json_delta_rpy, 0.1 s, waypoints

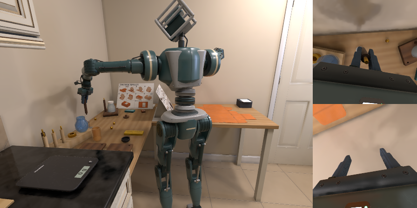R 647 -477 372, 41 -25 -88, 52 85 0, 80. L 435 654 221, 21 26 -94, 75 -66 -2, 19. Base. Camera -914 450 536, 92 -27 -28, -29 -96 -3

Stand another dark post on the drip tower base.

{"right": {"position": {"x": -0.4, "y": 0.0, "z": 0.3}}, "left": {"position": {"x": 58.9, "y": -56.6, "z": -8.4}, "rotation": {"roll": 0.1, "pitch": -0.3, "yaw": -3.6}, "grip": 0.00}, "base": {"forward": 0.1, "left": 0.1, "turn_left": 0.0}}
